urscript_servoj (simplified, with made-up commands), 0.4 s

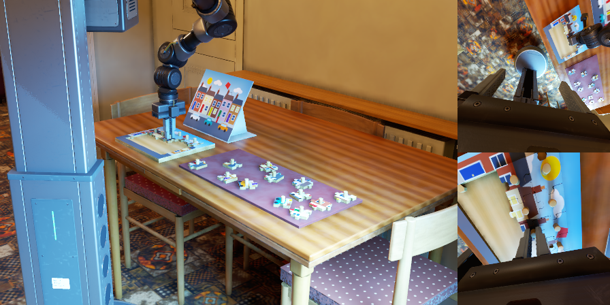R joints 60 23 -109 79 -54 -21 -76, 450 -201 807, 0 0 -100, 64 -77 0, 10. L joints 122 2 -94 132 -66 22 -137, 316 28 1257, 0 0 -100, 0 -100 0, 110. Torso joints 929. Base. Camera -1392 -494 1420, 94 4 -34, 5 -100 1
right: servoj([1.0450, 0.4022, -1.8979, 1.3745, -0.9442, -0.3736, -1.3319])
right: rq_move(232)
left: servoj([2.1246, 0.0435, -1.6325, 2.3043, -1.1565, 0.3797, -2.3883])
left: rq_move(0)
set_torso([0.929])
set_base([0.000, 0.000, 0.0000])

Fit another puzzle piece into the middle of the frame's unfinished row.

right: servoj([1.0448, 0.4021, -1.8978, 1.3736, -0.9440, -0.3728, -1.3322])
right: rq_move(205)
set_base([0.000, 0.000, 0.0001])
